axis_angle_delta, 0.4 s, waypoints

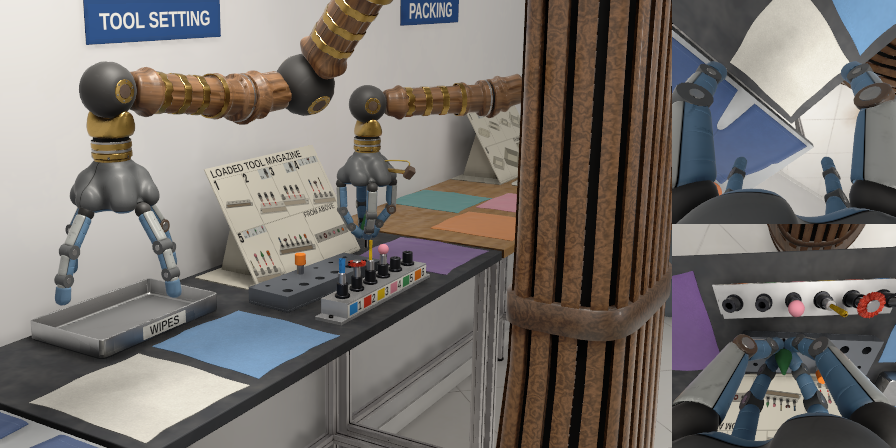R 462 -195 134, 1 0 -100, 72 69 1, 9, tips 0 -14 179, 13 1 179, 0 15 179, -16 0 179. L 438 569 231, 0 0 -100, 0 -100 0, 195, tips 0 110 179, 110 0 179, 0 -110 179, -110 0 179. Base. Camera -584 1523 648, 53 -81 -24, -84 -55 0

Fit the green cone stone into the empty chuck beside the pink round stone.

right position: -3.3 -2.4 0.0; rotation: -0.16 0.98 -0.08 0.3; gripper: 0.0; thumb: 0.0 1.8 -1.1; index: -2.7 0.0 -1.8; middle: 0.1 -2.6 -1.7; ring: 2.6 -0.1 -1.7
left position: 0.0 0.0 0.0; rotation: 0.49 -0.87 -0.05 0.1
base: 0.0 0.0 0.0
